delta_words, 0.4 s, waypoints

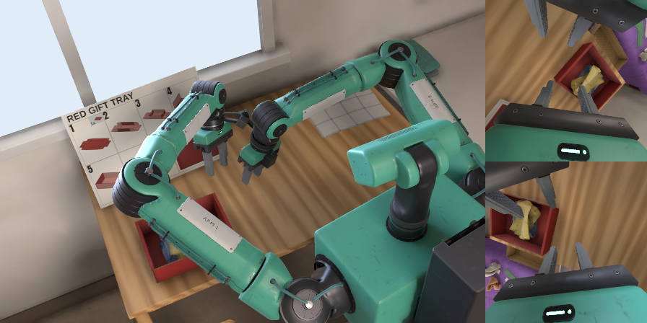R -80 1108 999, -30 95 1, 65 19 74, 38. L -172 1097 1030, 0 95 -31, -55 -26 -79, 50. Base. Camera 2040, -7 72 69, 100 9 0

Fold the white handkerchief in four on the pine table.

R right 32 up 6 away 28 tipaway 1 ccw 12 tipright 10 L left 18 down 11 near 19 tipaway 7 ccw 15 tipleft 2 open 8 B500500500
